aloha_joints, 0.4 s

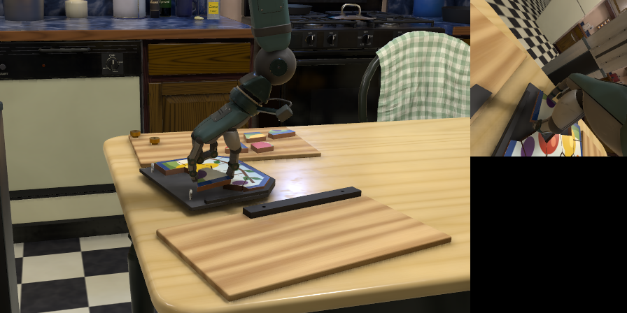R joints -6 84 87 47 166, 379 28 805, -4 14 -99, -95 -30 0, 35, tips 15 12 124, 15 79 125, 6 45 63. Torso joints 877. Base. Camera 409 -1138 1198, 1 96 -29, 100 0 2
[-0.106, 1.468, 1.516, 0.816, 2.894, 0.36, 0.015, 0.012, 0.124, 0.015, 0.079, 0.125, 0.006, 0.045, 0.063, 0.877, 0.000, 0.000, 0.000]

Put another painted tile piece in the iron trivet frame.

[-0.113, 1.538, 1.443, 0.822, 2.905, 0.21, 0.015, 0.016, 0.124, 0.015, 0.076, 0.125, 0.006, 0.045, 0.063, 0.877, 0.000, 0.000, 0.000]
